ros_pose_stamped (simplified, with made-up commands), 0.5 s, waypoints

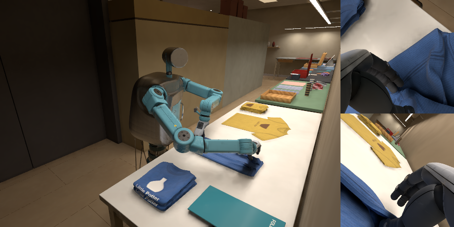R 640 -168 831, 18 38 -91, 39 82 43, 35, tips 15 22 125, 21 72 125, 4 72 125. L 341 -117 846, 12 35 -93, 29 88 37, 35, tips 15 -22 124, 21 -72 125, 4 -72 125. Base. Camera 515 -1187 1413, -31 89 -34, 95 32 -1
right_pose: {position: {x: 0.6396, y: -0.1676, z: 0.8314}, orientation: {x: 0.215, y: 0.952, z: 0.212, w: 0.048}}
right_gripper: {position: 0.0355}
right_thumb: {thumb_x: 0.0155, thumb_y: 0.0216, thumb_z: 0.1248}
right_index: {index_x: 0.0212, index_y: 0.0724, index_z: 0.1251}
right_middle: {middle_x: 0.0042, middle_y: 0.0717, middle_z: 0.1250}
left_pose: {position: {x: 0.3408, y: -0.1169, z: 0.8460}, orientation: {x: 0.158, y: 0.969, z: 0.185, w: 0.032}}
left_gripper: {position: 0.0352}
left_thumb: {thumb_x: 0.0151, thumb_y: -0.0216, thumb_z: 0.1242}
left_index: {index_x: 0.0209, index_y: -0.0718, index_z: 0.1251}
left_middle: {middle_x: 0.0045, middle_y: -0.0719, middle_z: 0.1251}
base: {forward: 0.0000, left: 0.0000, turn_left: 0.000}

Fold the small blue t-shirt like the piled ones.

right_pose: {position: {x: 0.6296, y: -0.1932, z: 0.8357}, orientation: {x: 0.216, y: 0.955, z: 0.197, w: 0.044}}
right_gripper: {position: 0.0356}
right_thumb: {thumb_x: 0.0145, thumb_y: 0.0217, thumb_z: 0.1238}
right_index: {index_x: 0.0208, index_y: 0.0731, index_z: 0.1255}
right_middle: {middle_x: 0.0041, middle_y: 0.0719, middle_z: 0.1251}
left_pose: {position: {x: 0.3348, y: -0.1343, z: 0.8491}, orientation: {x: 0.159, y: 0.971, z: 0.177, w: 0.029}}
left_gripper: {position: 0.0349}
left_thumb: {thumb_x: 0.0150, thumb_y: -0.0218, thumb_z: 0.1242}
left_index: {index_x: 0.0209, index_y: -0.0716, index_z: 0.1250}
left_middle: {middle_x: 0.0045, middle_y: -0.0716, middle_z: 0.1250}
